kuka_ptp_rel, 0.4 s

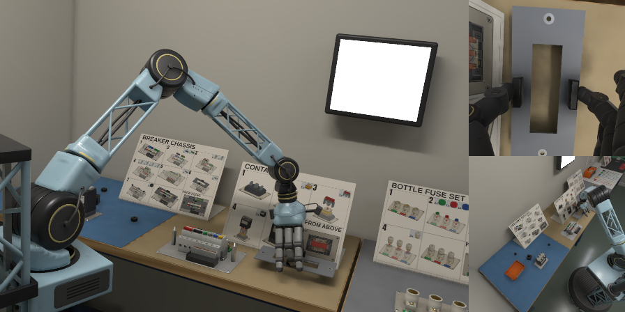R joints -13 45 -42 98 25 38 122, 754 -271 61, 10 -27 -96, -93 -38 1, 87, tips 0 -58 175, 30 101 174, 0 52 178, -30 103 173. Torso joints 489. Base. Camera -426 -976 680, 74 63 -23, 66 -74 11

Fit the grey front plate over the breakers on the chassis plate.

PTP_REL {A1 -10.10, A2 -6.75, A3 -5.72, A4 6.26, A5 -3.67, A6 2.22, A7 5.36}
GRIP(71.4)
SET_thumb({thumb_x 0.0, thumb_y -1.0, thumb_z 0.0})
SET_index({index_x 0.0, index_y -2.1, index_z 0.6})
